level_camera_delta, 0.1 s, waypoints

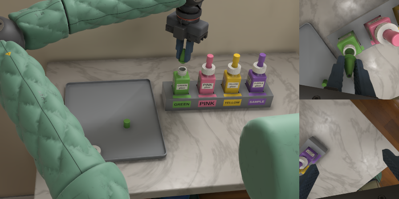R 549 548 972, 0 100 0, 90 0 -43, 110. L 126 653 988, -1 100 -1, 80 0 -60, 17. Camera 829, 3 64 77, 100 -4 0

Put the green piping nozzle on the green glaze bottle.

R500500500500499500500 L503510502500499499497
